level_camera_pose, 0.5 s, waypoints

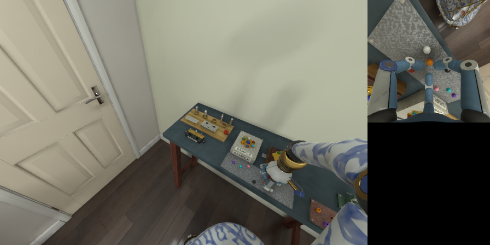R 391 621 252, 0 100 0, -97 -1 26, 22, tips 0 -19 132, 16 10 132, -16 10 132. Base. Camera 647, 0 69 73, 100 0 0
R598655313500600500403499526022t500500500i500500500m500500500 B500500500

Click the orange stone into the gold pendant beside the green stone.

R597658313499600500403499526021t500501500i499499500m501499500
